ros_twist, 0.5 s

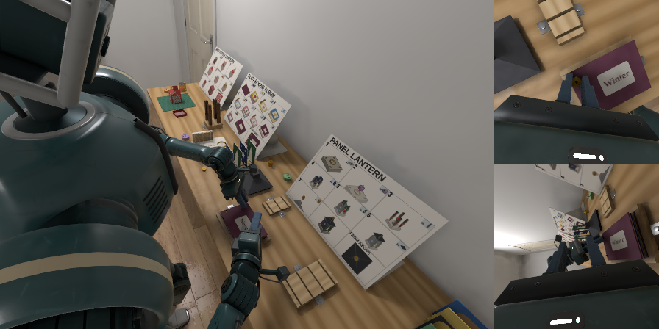R 360 -7 169, 56 81 -19, 3 -25 -97, 36. L 387 163 55, 36 -22 -91, -53 -85 -1, 17. Base. Camera 164 -336 714, 31 69 -66, 93 -35 7

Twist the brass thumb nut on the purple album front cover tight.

right_twist: {linear: {x: 0.000, y: 0.000, z: 0.000}, angular: {x: 0.00, y: 0.00, z: 0.00}}
right_gripper: {position: 0.036}
left_twist: {linear: {x: 0.002, y: 0.000, z: 0.000}, angular: {x: 0.01, y: 0.04, z: 0.03}}
left_gripper: {position: 0.029}
cmd_vel: {linear: {x: 0.000, y: 0.000}, angular: {z: 0.000}}
